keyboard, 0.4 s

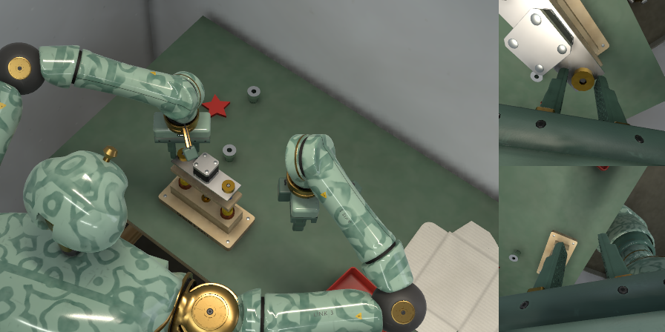R 147 1294 649, -1 100 0, 1 0 -100, 42. L -79 1382 833, 1 100 1, -100 1 -2, 35. Base. Camera 1578, 4 86 50, 100 -4 0

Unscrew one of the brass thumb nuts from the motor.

L> a1 e51 j1
